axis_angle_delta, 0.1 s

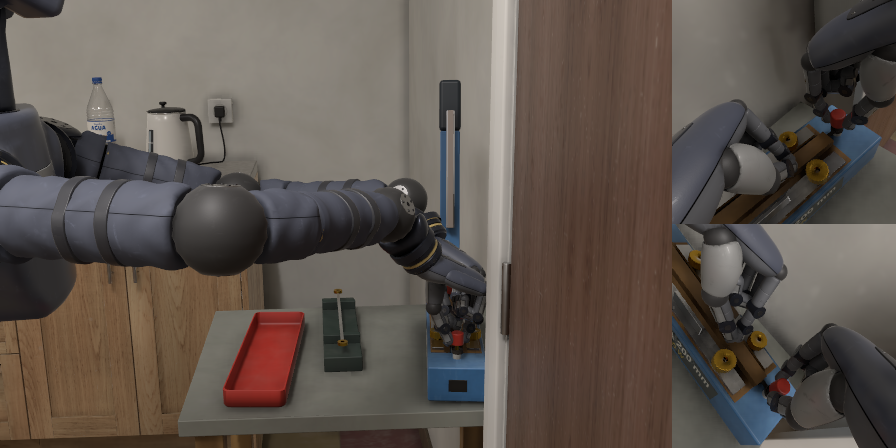R 680 -123 90, 4 0 -100, 98 19 4, 3, tips 16 35 124, 16 60 126, 6 45 62, -10 43 56, -22 42 51. L 698 -45 80, -19 -40 -90, -84 54 -6, 0, tips 16 -45 123, 16 -53 126, 6 -45 63, -10 -43 56, -22 -42 51. Base. Camera 374 -1163 525, 13 96 -24, 99 -14 -2

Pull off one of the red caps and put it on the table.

right position: 0.2 0.0 -0.1; rotation: 0.13 0.99 0.04 0.1; gripper: 0.0; thumb: 0.3 1.7 -0.6; index: 0.3 -2.0 -0.8; middle: 0.0 0.0 0.0; ring: 0.0 0.0 0.0; little: 0.0 0.0 0.0
left position: 0.1 0.0 1.0; rotation: 0.95 0.31 0.00 1.0; thumb: 0.0 -0.1 -0.2; index: 0.1 0.6 -0.3; middle: 0.0 0.1 0.5; ring: 0.0 0.0 0.3; little: 0.0 0.0 0.3
base: 0.0 0.0 0.0
